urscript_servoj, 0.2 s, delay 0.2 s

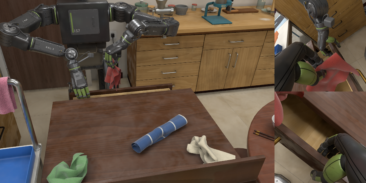R joints 92 28 -120 123 42 -59 107, 373 -28 754, -20 14 -97, 97 18 -17, 45, tips 15 17 124, 21 77 125, 3 76 125, -13 77 121, -27 79 109. L joints 75 54 -67 114 108 -69 -35, 395 123 925, 1 -6 -100, 0 100 -6, 0, tips 15 -40 123, 21 -55 125, 4 -54 125, -12 -49 122, -27 -51 109. Torso joints 333. Base. Camera 1528 7 1496, -82 18 -54, 20 98 1
servoj([1.6000, 0.4841, -2.0985, 2.1430, 0.7410, -1.0307, 1.8726]) # right
rq_move(137) # right
set_thumb([0.015, 0.017, 0.124]) # right
set_index([0.021, 0.077, 0.125]) # right
set_middle([0.003, 0.076, 0.125]) # right
set_ring([-0.013, 0.077, 0.121]) # right
set_little([-0.027, 0.079, 0.109]) # right
servoj([1.3173, 0.9501, -1.1702, 1.9825, 1.8899, -1.2088, -0.6041]) # left
rq_move(255) # left
set_thumb([0.015, -0.040, 0.123]) # left
set_index([0.021, -0.055, 0.125]) # left
set_middle([0.004, -0.054, 0.125]) # left
set_ring([-0.012, -0.049, 0.122]) # left
set_little([-0.027, -0.051, 0.109]) # left
set_torso([0.333])
set_base([0.000, 0.000, 0.0000])

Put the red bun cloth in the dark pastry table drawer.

servoj([1.5767, 0.4867, -2.0937, 2.2196, 0.6926, -1.1003, 1.9316]) # right
rq_move(166) # right
set_index([0.021, 0.075, 0.125]) # right
servoj([1.3178, 0.9523, -1.1696, 1.9869, 1.8897, -1.2080, -0.6017]) # left
set_thumb([0.016, -0.047, 0.121]) # left
set_index([0.021, -0.050, 0.124]) # left
set_middle([0.004, -0.052, 0.124]) # left
set_ring([-0.012, -0.050, 0.122]) # left
set_base([0.000, 0.000, -0.0003])
